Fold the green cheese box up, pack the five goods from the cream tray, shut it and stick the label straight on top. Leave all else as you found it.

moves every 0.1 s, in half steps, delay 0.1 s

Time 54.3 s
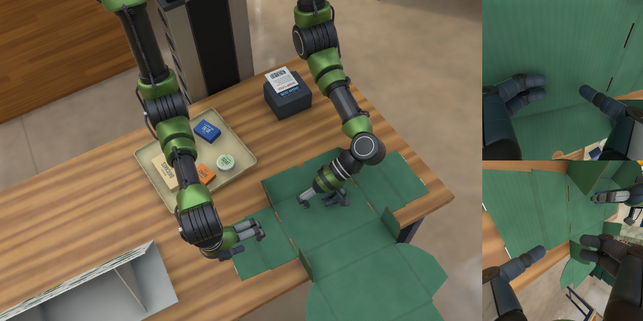C558 R477765358562574527567433530046t500468630i512531631m488531631e430714430 L524783391471595487412468464045t500532630i512469631m488470631e529714483

R454562502
R482552501 Li500495505
R497546501
R507538505
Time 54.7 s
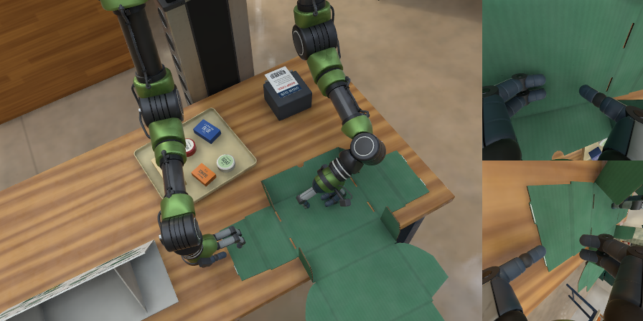C558 R467776358562574528567432530046t500468630i512531631m488531631e428715432 L524783391471595487412468464045t500532630i512469631m488470631e529714483

R513524506
R516512507
R518506508
R516504509
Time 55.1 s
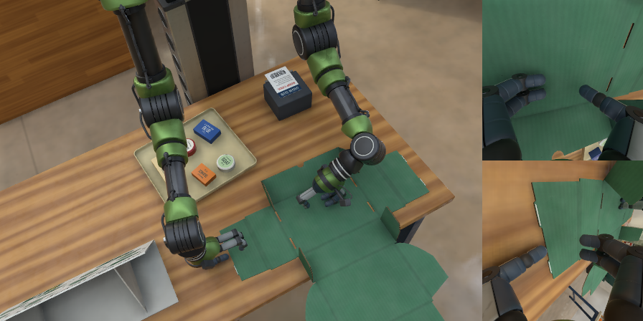C558 R468781358561574527568433530044t500470629i512531631m488531631e428714432 L524783391471595487412468464045t500532630i512469631m488470631e529714483

R512504507
R508500506
R507498505t500498502
R507488505
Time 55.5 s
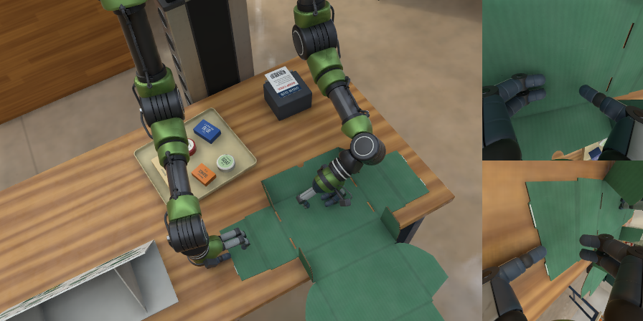C558 R469781359561575527568434531045t500469629i512531631m488531631e428715432 L524783391471595487412468464046t500532630i512469631m488470631e529714483

R507476505 Li500496504
R508464506
R515454506t500502500
R524448510t500503499
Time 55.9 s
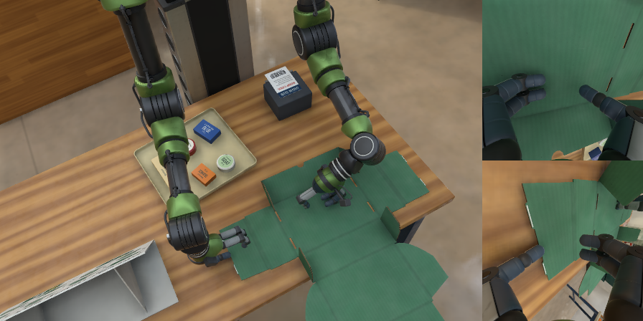C558 R470778359561575527568433530049t500465631i512531631m488531631e428715433 L524783391471595487412468464045t500532630i512469631m488470631e529715483

R533444514t500504499
R541446520t500506499
R551452524t500507499
R536462518t500507499 Li500497504
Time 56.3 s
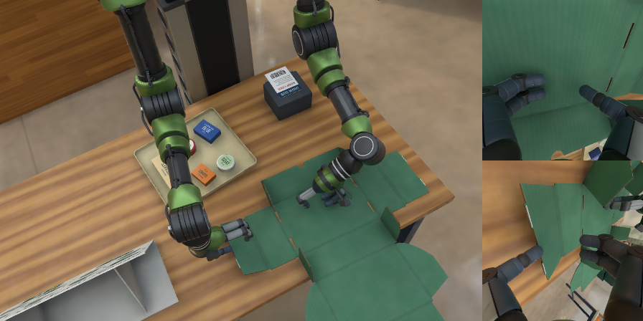C558 R473769361560575527569434531049t500464630i512531631m488531631e429715434 L524783391471595487412468464046t500532630i512469631m488469631e529714483

R504474502t500506500
R465498485
R438528471t500499500 Li500497504m500485504
R440544474t500497500
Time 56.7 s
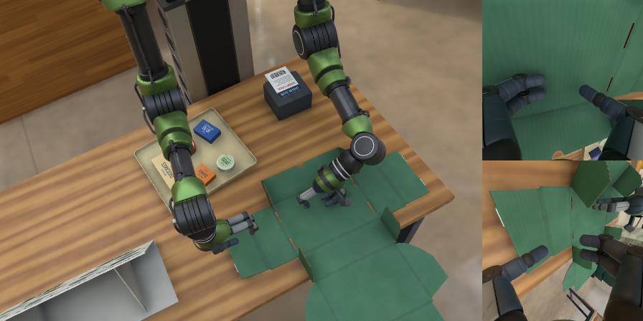C558 R475764362561575527568433530042t500472629i512531631m488531631e429715434 L524783391471595487412468464045t500532630i512470631m488470631e529714483

R462536483 Lm500484504
R484518493
R496506498
hold
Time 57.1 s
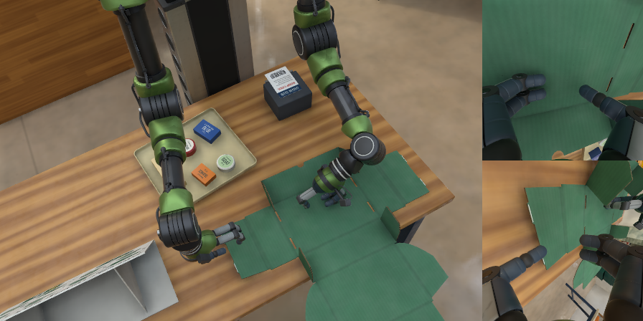C558 R467770358561574528567433530045t500469629i512531631m488531631e428715432 L524783391471595487412468464045t500532630i512469631m488470631e529714483

hold
R496532498
R495562498
R498568499 Lm500484504
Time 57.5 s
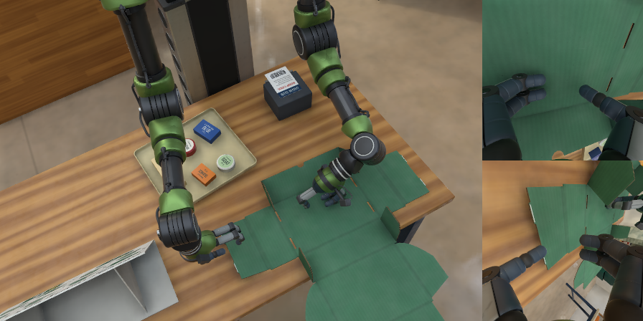C558 R467771358561574527568433530045t500469629i512531631m488531631e428715432 L524783391471595487412468464045t500532630i512469631m488470631e529714483

R509552504
R522528510
R537512516 Li500497503
R551502522
